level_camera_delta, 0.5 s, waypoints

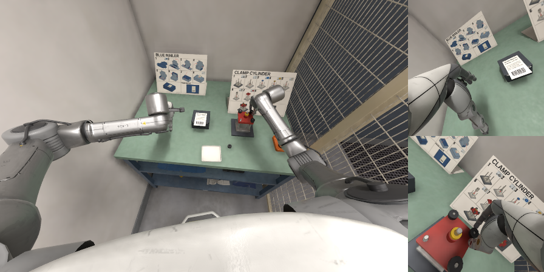R 307 617 634, 2 100 -1, -8 1 100, 16, tips 15 28 134, 17 74 135, 7 47 76, -11 43 67. L -173 547 494, 0 100 0, 16 0 -99, 104, tips 9 10 133, 25 -112 135, 6 -113 135, -11 -113 131. Base. Camera 755, 0 82 58, 100 0 0

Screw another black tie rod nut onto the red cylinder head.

R501499501499399502491t501505500i500494500m500500504r500500504 L500500500 B500500500
